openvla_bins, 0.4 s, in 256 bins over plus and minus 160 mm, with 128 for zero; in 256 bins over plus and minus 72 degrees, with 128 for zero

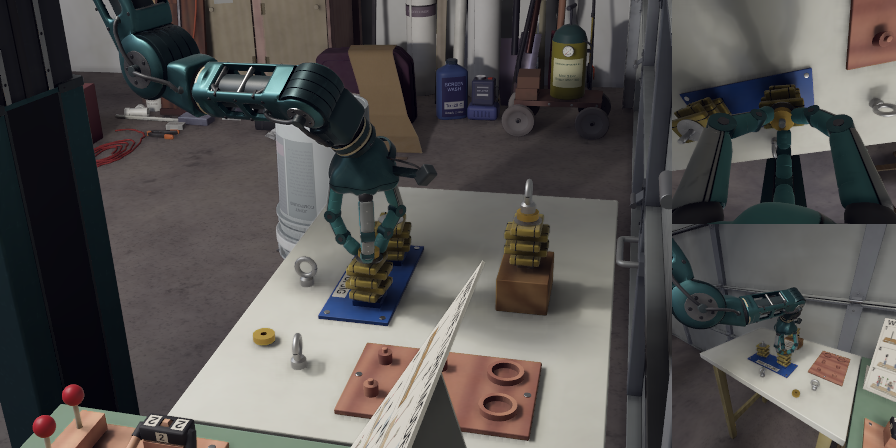R 42 32 1263, 5 91 42, -84 26 -47, 21, tips 0 -22 152, 16 9 151, -14 8 151. Base. Camera 647, -5 -91 -42

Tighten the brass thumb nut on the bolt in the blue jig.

128 128 128 129 140 133 34 128 128 128 128 127 127 127 127 129 128 128 128
